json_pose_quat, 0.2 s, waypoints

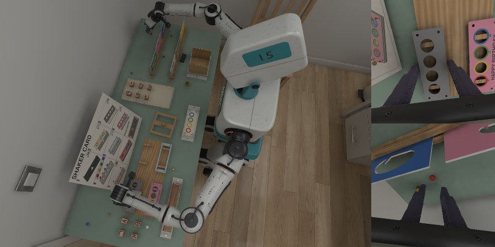R 688 -504 48, 41 -19 -89, 43 90 0, 32. L 452 515 29, 0 0 -100, -100 -5 0, 64. Base. Camera 223 479 1191, 5 -33 -94, -97 -25 3
{"right": {"position": [0.688, -0.504, 0.048], "rotation": [0.227, 0.216, 0.948, -0.050], "gripper": 0.032}, "left": {"position": [0.452, 0.515, 0.029], "rotation": [0.000, -0.725, 0.688, -0.001], "gripper": 0.064}, "base": [0.000, 0.000, 0.000]}

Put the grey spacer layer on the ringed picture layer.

{"left": {"rotation": [0.001, -0.725, 0.688, 0.000], "gripper": 0.056}}
